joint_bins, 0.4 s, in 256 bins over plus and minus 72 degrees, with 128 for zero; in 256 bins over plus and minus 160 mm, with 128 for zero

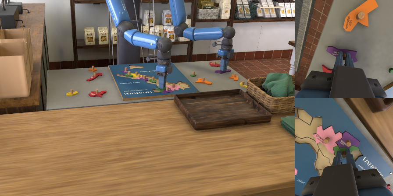R joints -20 28 68 0 -96 -29, 567 -34 19, 0 0 -100, 76 -65 0, 18. L joints 34 8 95 0 -103 -21, 412 443 10, 0 0 -100, 23 -97 0, 12. Torso joints 752. Base. Camera 2019 -691 719, -84 33 -44, 35 94 4

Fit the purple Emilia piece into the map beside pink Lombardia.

128 128 131 128 125 128 69 128 128 130 128 126 128 0 128 128 128 128
